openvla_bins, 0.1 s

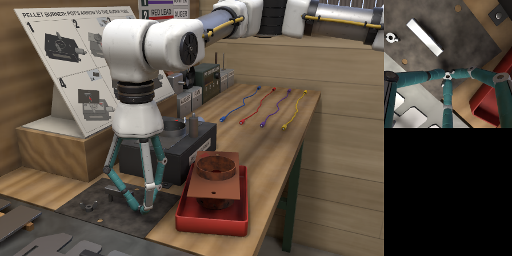R -90 144 636, 0 94 34, 99 4 -11, 9, tips 0 -12 197, 9 6 197, -9 4 197. Base. Camera 1236, 0 -94 -34

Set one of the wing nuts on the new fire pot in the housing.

128 127 128 128 128 128 0 128 128 128 128 128 128 128 128 128 128 128 128
